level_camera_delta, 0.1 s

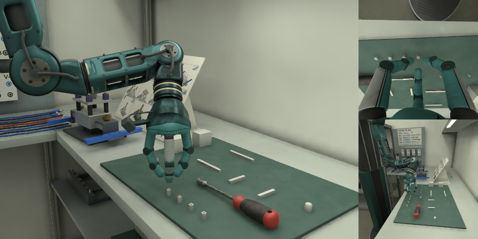R -22 301 695, 0 100 0, -5 0 100, 22, tips 0 -20 152, 17 10 153, -17 10 152. Base. Camera 361, 0 26 97, 100 0 0

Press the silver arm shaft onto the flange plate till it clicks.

R501523500500503500501t500500500i501500500m500500500 B500500500
